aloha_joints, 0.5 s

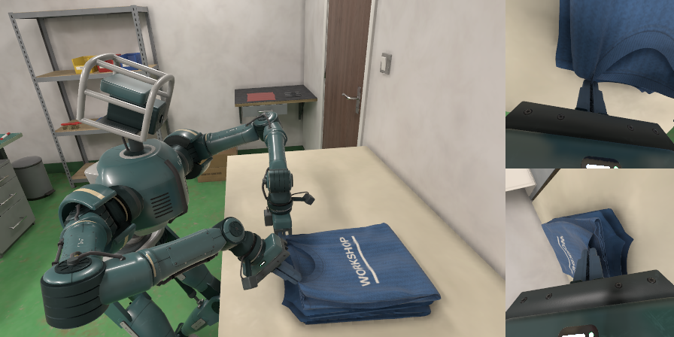R joints 111 46 -113 119 -124 49 -24, 527 -116 896, 66 28 -69, -64 -27 -72, 2. L joints 109 15 -106 91 -72 80 -86, 456 22 872, 1 1 -100, 39 -92 -1, 3. Torso joints 258. Base. Camera 654 -660 1467, -33 83 -44, 94 35 -6
[1.905, 0.269, -1.850, 1.584, -1.265, 1.398, -1.502, 0.02, 1.932, 0.810, -1.970, 2.079, -2.162, 0.864, -0.414, 0.02, 0.258, 0.000, 0.000, 0.000]

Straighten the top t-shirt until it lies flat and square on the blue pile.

[1.930, 0.270, -1.830, 1.590, -1.239, 1.431, -1.497, 0.05, 1.904, 0.834, -1.962, 2.120, -2.268, 0.863, -0.351, 0.00, 0.258, 0.000, 0.000, 0.000]
